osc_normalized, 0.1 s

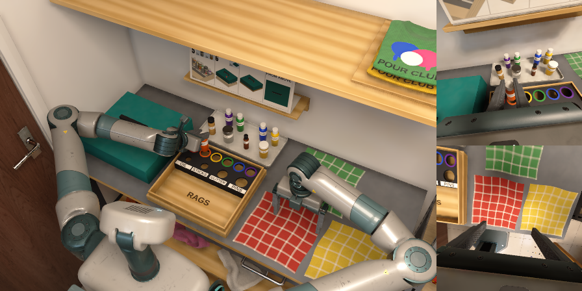R 476 -215 195, 0 0 -100, 0 -100 0, 128. L 672 254 150, 79 0 -62, 1 -100 0, 22. Base. Camera -209 -431 1404, 52 37 -77, 51 -86 -7

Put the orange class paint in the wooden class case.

[0.000, 0.000, 0.000, 0.000, 0.000, 0.000, -1.00, -0.005, -0.003, -0.021, 0.000, 0.000, 0.000, 0.69, 0.000, 0.000, 0.000]
